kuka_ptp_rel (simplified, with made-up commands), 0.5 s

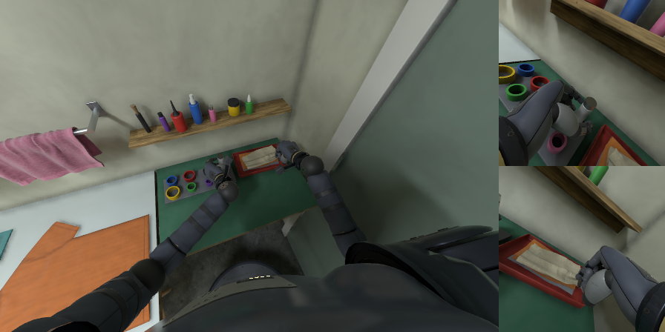R joints 0 18 -2 109 19 -46 5, 559 -250 76, 40 10 -91, 91 6 41, 0, tips 21 44 80, 18 48 124, 6 44 74, -10 40 66, -23 39 59. L joints 21 5 -54 86 -44 -70 146, 595 2 71, 77 -40 -49, -47 -88 0, 26, tips 15 -18 124, 15 -75 125, 6 -44 74, -10 -40 66, -21 -39 60. Torso joints 729. Base. Camera 122 -17 652, 58 -14 -81, -23 -97 0

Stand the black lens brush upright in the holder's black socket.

R: PTP_REL {A1 0.08, A2 0.02, A3 -0.01, A4 -0.07, A5 0.05, A6 -0.03, A7 0.00}
L: PTP_REL {A1 -5.00, A2 5.95, A3 0.38, A4 14.04, A5 0.58, A6 -5.66, A7 -3.95}
L: GRIP(26.5)
